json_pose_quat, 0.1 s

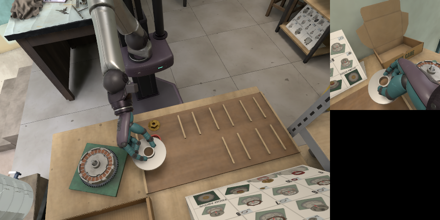R 683 -91 124, 55 53 -65, 69 -72 -1, 20, tips 15 23 124, 15 70 125, 6 45 63, -10 43 56, -22 42 51. Camera 911 -68 689, -53 11 -84, 29 95 -6
{"arm": {"position": [0.683, -0.091, 0.124], "rotation": [0.159, -0.843, -0.337, -0.389], "gripper": 0.020, "thumb": [0.015, 0.023, 0.124], "index": [0.015, 0.070, 0.125], "middle": [0.006, 0.045, 0.063], "ring": [-0.010, 0.043, 0.056], "little": [-0.022, 0.042, 0.051]}}

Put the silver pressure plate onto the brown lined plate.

{"arm": {"position": [0.668, -0.156, 0.123], "rotation": [0.144, -0.855, -0.303, -0.394], "gripper": 0.004, "thumb": [0.017, 0.033, 0.122], "index": [0.016, 0.059, 0.123]}}
